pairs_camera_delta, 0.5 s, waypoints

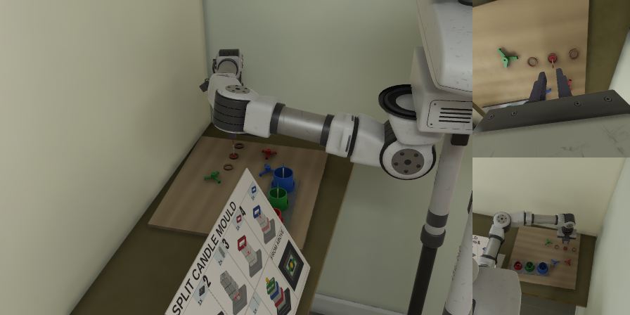R -8 -76 1668, 5 83 56, 24 -55 80, 20. Base. Camera 988, -4 -82 -57

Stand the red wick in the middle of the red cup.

position x=-4 y=+2 z=+8 rotation rx=+0.3 ry=-0.2 rz=+0.3 | base forward=+0 left=+0 turn_left=+0.0
